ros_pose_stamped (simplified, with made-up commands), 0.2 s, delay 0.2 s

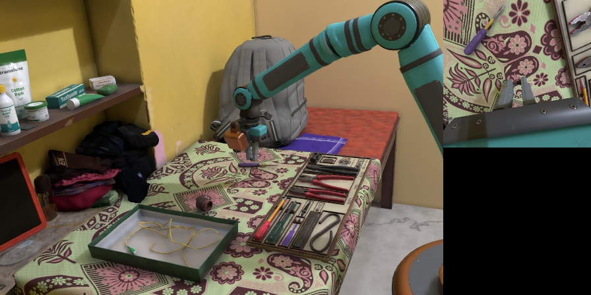R 538 -615 98, 1 0 -100, -61 79 -1, 17. Base. Camera 932 830 725, -18 -91 -36, -97 23 -8
pose: {position: {x: 0.5379, y: -0.6154, z: 0.0979}, orientation: {x: -0.324, y: 0.946, z: -0.002, w: 0.002}}
gripper: {position: 0.0169}
base: {forward: 0.0000, left: 0.0000, turn_left: 0.000}

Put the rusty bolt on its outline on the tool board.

pose: {position: {x: 0.3972, y: -0.6256, z: 0.0982}, orientation: {x: -0.361, y: 0.933, z: -0.003, w: 0.002}}
gripper: {position: 0.0142}
